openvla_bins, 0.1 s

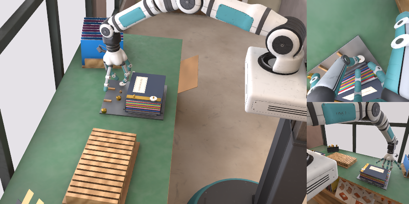R -159 -111 1810, 9 80 60, 99 -2 -13, 38, tips 0 -6 145, 112 -36 129, 22 30 147, -22 30 146, -112 -36 130. Base. Camera 1076, 6 -79 -61

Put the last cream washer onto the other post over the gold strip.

128 132 131 129 127 129 61 128 128 128 128 128 128 128 128 128 128 128 128 128 128 128 128 128 128
